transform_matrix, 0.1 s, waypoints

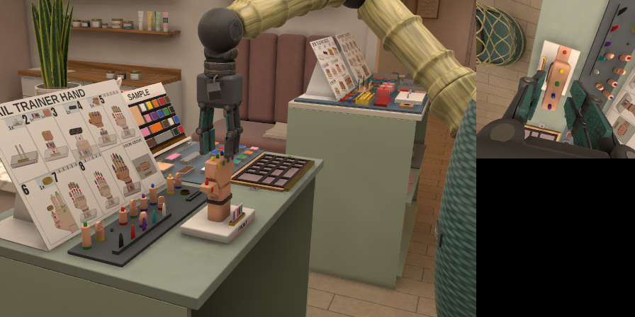R 630 -89 183, 0 1 -100, 98 -18 -1, 42. Camera 367 899 481, 21 -93 -30, -97 -23 2
matrix: 0.182 0.983 -0.005 0.630 0.983 -0.182 0.009 -0.089 0.008 -0.006 -1.000 0.183; gripper: 0.042

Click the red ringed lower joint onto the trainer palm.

matrix: 0.174 0.985 -0.002 0.640 0.985 -0.174 0.003 -0.085 0.003 -0.003 -1.000 0.194
